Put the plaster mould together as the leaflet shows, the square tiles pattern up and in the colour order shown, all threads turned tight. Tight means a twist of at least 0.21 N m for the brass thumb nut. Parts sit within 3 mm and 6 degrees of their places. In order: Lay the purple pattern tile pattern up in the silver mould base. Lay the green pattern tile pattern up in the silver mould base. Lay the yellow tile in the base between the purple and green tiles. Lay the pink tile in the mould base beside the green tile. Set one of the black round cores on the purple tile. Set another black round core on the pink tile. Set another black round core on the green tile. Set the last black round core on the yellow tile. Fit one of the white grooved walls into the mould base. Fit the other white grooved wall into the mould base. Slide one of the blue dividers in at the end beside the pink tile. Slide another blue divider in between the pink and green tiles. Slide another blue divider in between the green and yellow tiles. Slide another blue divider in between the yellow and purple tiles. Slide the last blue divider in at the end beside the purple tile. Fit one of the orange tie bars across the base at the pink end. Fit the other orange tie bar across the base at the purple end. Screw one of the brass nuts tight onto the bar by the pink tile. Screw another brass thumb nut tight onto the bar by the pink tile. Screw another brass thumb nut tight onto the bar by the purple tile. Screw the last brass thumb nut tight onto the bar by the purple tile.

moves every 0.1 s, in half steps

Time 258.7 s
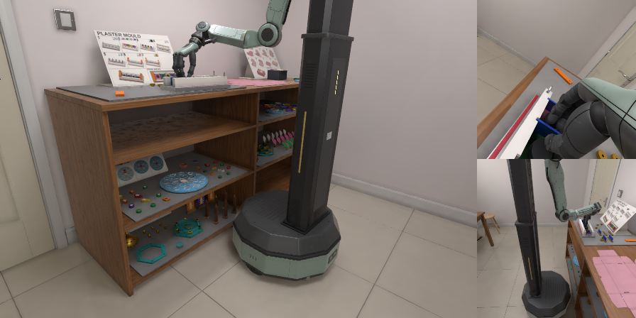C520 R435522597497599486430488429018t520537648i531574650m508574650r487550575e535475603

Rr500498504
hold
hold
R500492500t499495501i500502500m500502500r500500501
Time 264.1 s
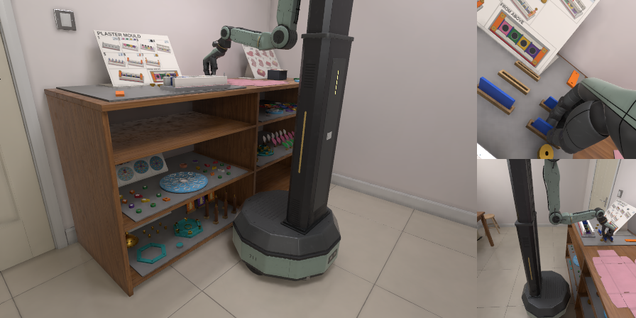C520 R458528668501600500424501564000t520547648i531565650m508565650r487549572e551477599

R500480500
R500460500r500501497
R501438498500498500500
R497432482500486500500
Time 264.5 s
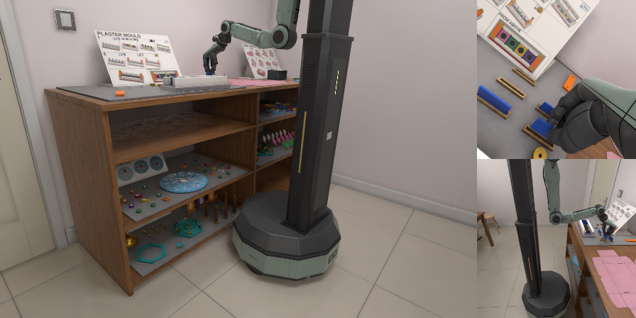C520 R458519667500600500423500564000t520547648i531565650m508565650r487550569e551477599

R491444453500466500500r500502499
R487460432500452500500
R485472424499448502500
R486480422499446502500
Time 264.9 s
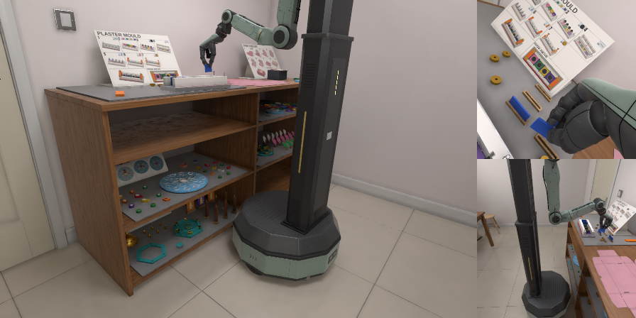C520 R456509654500600501407499537000t520547648i531565650m508565650r487552568e552477598

R485488424499444502500
R485492424497444501500
R485496424497446501500
R485500424497446501500
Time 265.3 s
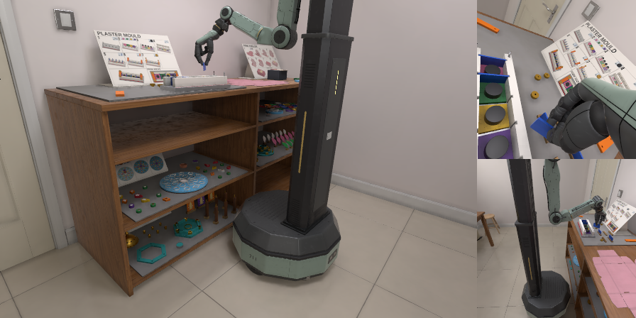C520 R452507638499600501400499496000t520547648i531565650m508565650r487552568e551477598

R485502424496444502500
R485506424496446502500
R486510425497446501500
R487512427497448501500
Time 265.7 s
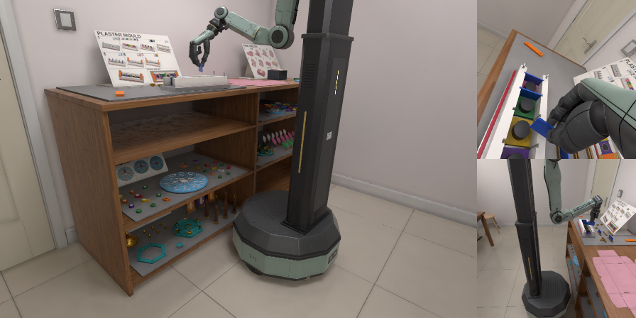C520 R449508621498600500410498456000t520547648i531565650m508565650r487552568e547477600

R487512436497454501500
R490512450497464501500
R492508463497474501500
R495506476497484501500
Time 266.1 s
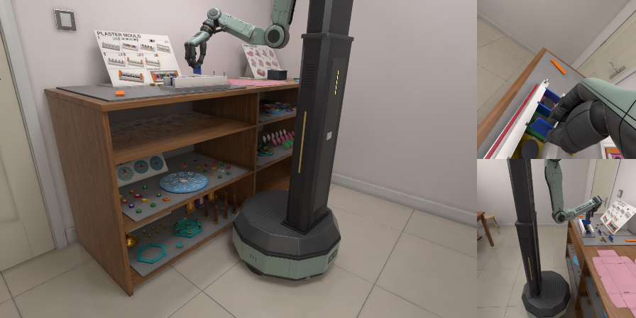C520 R446510609497600498426497432000t520547648i531565650m508565650r487552568e543477601

hold
hold
R500500500
hold
